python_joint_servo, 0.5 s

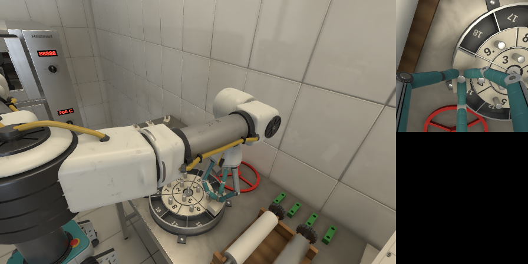R joints 85 96 -85 82 -89 88 91, 377 -652 87, 1 0 -100, 27 96 0, 9, tips 0 -12 199, 9 5 199, -9 5 199. Torso joints 369. Base. Camera 6 -819 543, 70 50 -51, 61 -79 7
arm.servo_j([1.482, 1.678, -1.481, 1.426, -1.559, 1.533, 1.589])
arm.gripper.move(0.009)
arm.move_thumb(0.000, -0.012, 0.199)
arm.move_index(0.009, 0.005, 0.199)
arm.move_middle(-0.009, 0.005, 0.199)
torso.move(0.369)
base.move(0.000, 0.000, 0.000)

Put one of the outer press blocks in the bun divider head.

arm.servo_j([1.477, 1.668, -1.489, 1.416, -1.558, 1.530, 1.581])
arm.gripper.move(0.000)
arm.move_thumb(0.000, -0.002, 0.195)
arm.move_index(-0.004, -0.003, 0.194)
arm.move_middle(0.003, -0.003, 0.194)
